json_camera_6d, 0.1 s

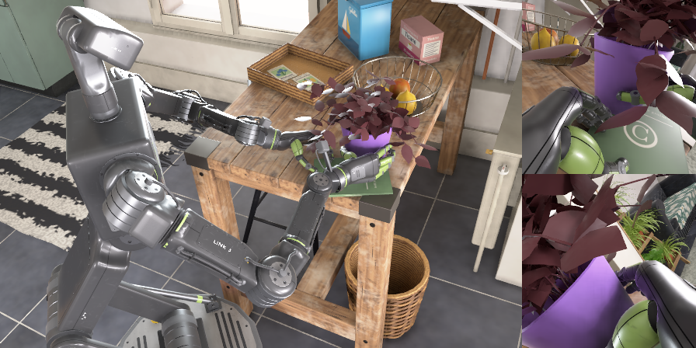R 284 -69 1381, 25 -46 85, 95 -2 -30, 96, tips 14 -15 121, 21 109 123, 4 109 123, -12 104 121, -28 103 103. L 170 -32 1422, 64 76 -11, -75 59 -29, 42, tips 16 -16 124, 21 -73 126, 4 -73 126, -14 -90 121, -34 -117 92. Camera 949, -10 -75 -66
{"right": {"position": [0.284, -0.069, 1.381], "rotation": [-0.153, -0.886, -0.437, 0.955, -0.019, -0.296], "gripper": 0.096, "thumb": [0.014, -0.015, 0.121], "index": [0.021, 0.109, 0.123], "middle": [0.004, 0.109, 0.123], "ring": [-0.012, 0.104, 0.121], "little": [-0.028, 0.103, 0.103]}, "left": {"position": [0.170, -0.032, 1.422], "rotation": [0.161, -0.267, -0.950, -0.754, 0.588, -0.293], "gripper": 0.042, "thumb": [0.016, -0.016, 0.124], "index": [0.021, -0.073, 0.126], "middle": [0.004, -0.073, 0.126], "ring": [-0.014, -0.090, 0.121], "little": [-0.034, -0.117, 0.092]}}

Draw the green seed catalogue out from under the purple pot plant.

{"right": {"position": [0.285, -0.069, 1.381], "rotation": [-0.151, -0.886, -0.438, 0.955, -0.017, -0.295], "gripper": 0.094, "thumb": [0.016, -0.010, 0.122], "index": [0.021, 0.106, 0.124], "middle": [0.004, 0.109, 0.123], "ring": [-0.012, 0.105, 0.121], "little": [-0.028, 0.103, 0.103]}, "left": {"position": [0.168, -0.022, 1.423], "rotation": [0.164, -0.266, -0.950, -0.768, 0.570, -0.292], "gripper": 0.043, "thumb": [0.013, -0.017, 0.125], "index": [0.021, -0.074, 0.126], "middle": [0.004, -0.075, 0.125], "ring": [-0.011, -0.084, 0.121], "little": [-0.034, -0.118, 0.092]}}
